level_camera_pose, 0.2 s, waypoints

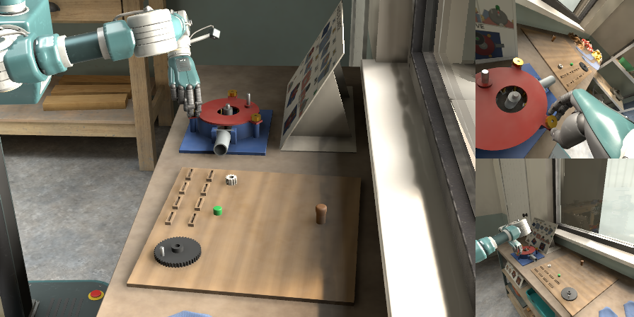R -142 833 1818, -1 100 1, 25 1 -97, 17, tips 4 31 123, 25 65 126, 5 62 126, -10 43 56, -22 42 51. Base. Camera 906, -1 47 88, 100 3 0
R464708705499600501525501403017t500500500i500500500m500500500r500500500l500500500 B500500500

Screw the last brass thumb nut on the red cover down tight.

R465708705499600501525501403038t508490501i499508499m501513499r500498506l500498504
